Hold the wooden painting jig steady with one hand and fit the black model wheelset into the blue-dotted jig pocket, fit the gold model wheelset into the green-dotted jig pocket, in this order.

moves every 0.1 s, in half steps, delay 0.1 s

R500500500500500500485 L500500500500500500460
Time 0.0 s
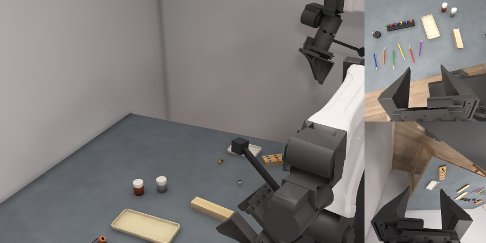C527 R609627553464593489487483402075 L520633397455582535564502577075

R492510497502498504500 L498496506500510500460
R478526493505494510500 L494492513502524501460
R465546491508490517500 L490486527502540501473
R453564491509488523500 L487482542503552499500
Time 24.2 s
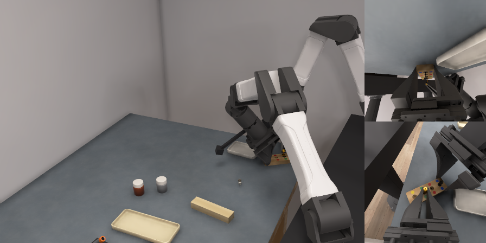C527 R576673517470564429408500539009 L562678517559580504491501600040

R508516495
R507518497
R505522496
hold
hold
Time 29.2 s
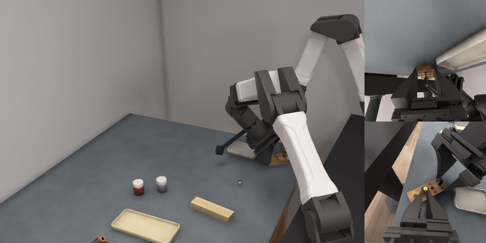C527 R577673517468563429408498540009 L563678517559580504491501600040

R519532486
R517536485
R516538487
hold
hold
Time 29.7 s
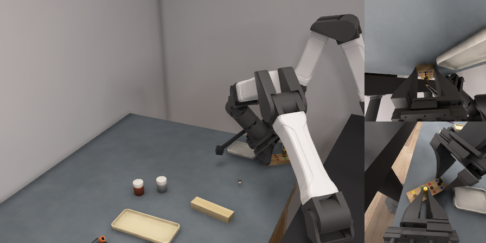C527 R576673517467562429409498541009 L563678517559580504491501600040

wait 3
R518540483
R519540481
R520538480
R519538479503494495500
R521540478
R523542476
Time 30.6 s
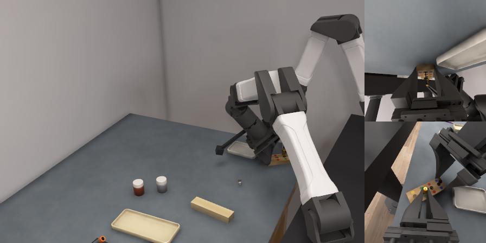C527 R576673517466562429409498542009 L563678517559580504491501600040

R523544479503492492500
R523546479
R523548479
hold
hold
R523548479
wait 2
R525546476
R527546473
R529544471504490493500
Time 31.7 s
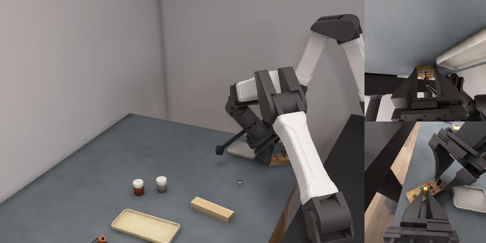C527 R576673517466562429409498542009 L563678517559580504491501600040

R530544469504490493500
R530546469
hold
R531548470
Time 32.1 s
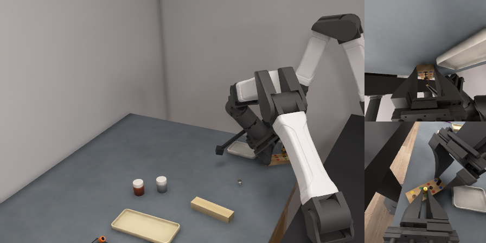C527 R576673517465562430410497543009 L563678517559580504491501600040

R532552473
hold
hold
R533554471503488492500
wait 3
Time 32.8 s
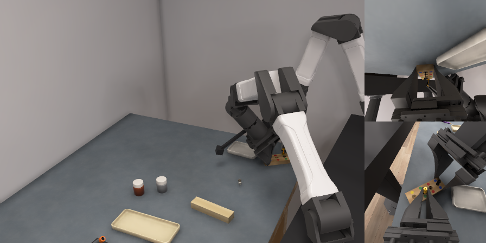C527 R576672517465562430410498543009 L563678517559580504491501600040

R530540472
R529528474504488493500
hold
R527532473
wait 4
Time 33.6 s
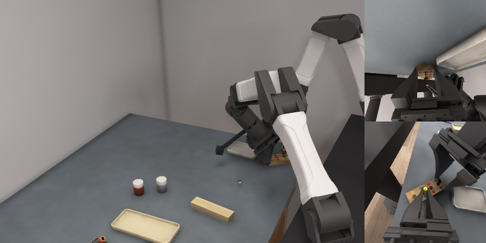C527 R576672517465562430409497542009 L563678517559580504491501600040

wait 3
R530538472505484489500
R532544469505480484500
R530542472504482486500
R528538475
